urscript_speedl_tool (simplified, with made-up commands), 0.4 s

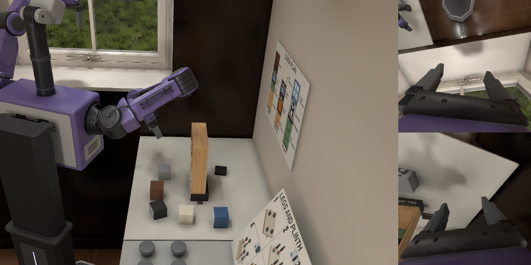R -155 936 1552, 34 92 19, -50 0 87, 76. L -561 505 1750, 0 100 0, -96 0 29, 94. Base. Camera 1069, 3 51 86, 100 -5 0

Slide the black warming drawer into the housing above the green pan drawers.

right: speedl(in_tool([-0.065, -0.056, 0.015, 0.00, 0.10, 0.07]), a=5)
right: rq_move(48)
left: speedl(in_tool([0.000, 0.000, 0.000, 0.00, 0.00, 0.00]), a=5)
left: rq_move(0)
set_base([0.000, 0.000, 0.000])
